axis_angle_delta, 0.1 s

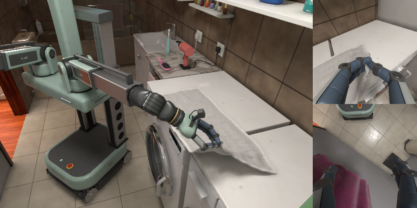R 664 85 927, 0 0 -100, 0 100 0, 126, tips 0 -75 146, 12 74 147, -12 74 147. L 161 998 996, -35 78 -53, 94 29 -20, 0, tips 0 14 144, 12 7 143, -12 -2 146. Camera 695 1103 1497, -69 -44 -57, -54 84 1

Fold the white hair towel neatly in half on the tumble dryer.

right position: 0.0 0.0 0.0; rotation: 0.99 0.06 0.09 0.1
left position: -3.4 -4.2 4.3; rotation: -0.28 -0.15 0.95 10.3; thumb: 0.0 -2.0 -1.0; index: 0.0 1.1 -0.7; middle: 0.0 1.9 -1.1
